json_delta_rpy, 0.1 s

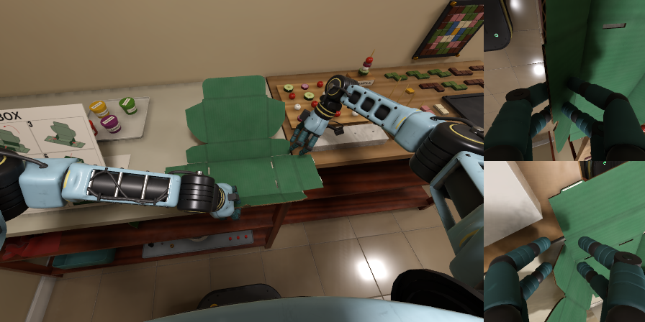R 558 -260 47, -10 39 -91, -91 34 25, 32, tips 18 -24 131, 19 24 131, -19 24 131, -19 -24 131. L 376 -14 36, 27 -30 -91, 96 0 28, 0, tips 18 10 128, 19 -5 129, -19 -12 129, -19 3 129. Base. Head -7 55. Camera 126 -10 604, 57 -7 -82, -13 -99 0

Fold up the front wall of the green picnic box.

{"left": {"position": {"x": 3.7, "y": -0.2, "z": 1.3}, "rotation": {"roll": -0.1, "pitch": 4.3, "yaw": 0.0}}}
